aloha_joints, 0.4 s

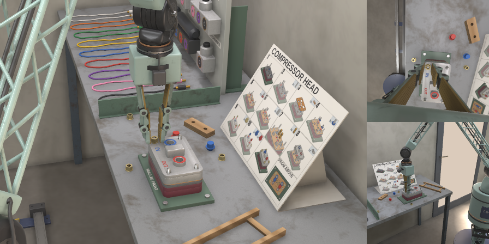R joints 78 36 108 0 36 -35, 184 -715 109, 0 0 -100, -69 -72 0, 25. Torso joints 99. Base. Camera -591 392 930, 45 -74 -50, -84 -54 3
[1.361, 0.634, 1.885, 0.008, 0.624, -0.605, 0.14, 0.099, 0.000, 0.000, 0.000]

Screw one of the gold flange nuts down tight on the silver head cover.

[1.358, 0.633, 1.889, -0.002, 0.618, -1.275, 0.14, 0.099, 0.000, 0.000, 0.000]
